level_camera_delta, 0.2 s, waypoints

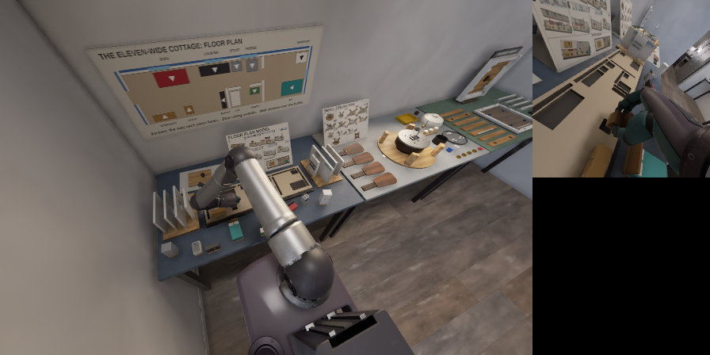R -190 866 506, 6 98 18, 88 -13 45, 24, tips 15 29 124, 24 67 125, 6 67 125, -10 42 56, -22 42 51. Base. Camera 942, 0 78 62, 100 0 0

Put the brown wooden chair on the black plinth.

R502516503501511500486t504532486i498481494m499483493r500499501l500500500 B500500500
